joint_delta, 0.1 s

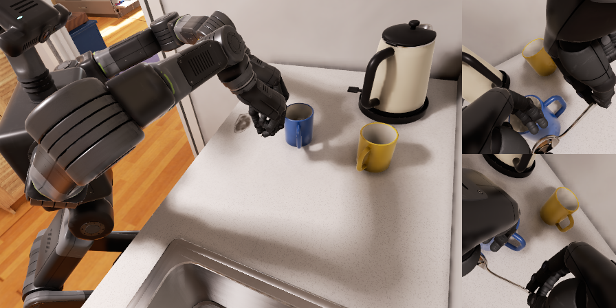R joints -31 142 48 106 -77 71 -101, 486 -208 135, -19 10 -98, 90 -39 -21, 0, tips 15 41 124, 23 53 126, 6 52 125, -10 42 56, -22 41 51. L joints 105 7 -79 81 -107 73 -132, 528 -124 124, -5 -9 -99, -86 51 -1, 31, tips 15 -24 124, 24 -69 126, 6 -70 125, -10 -41 64, -22 -40 58. Torso joints 227. Camera 322 -730 595, 11 72 -69, 94 -30 -16

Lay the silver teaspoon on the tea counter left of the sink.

R478463521482476523469501t502519492i498489495m499491495r500500500l500500500 L504509505495509503486519t500510500i500490499m500490500r500500502l500500501 T501
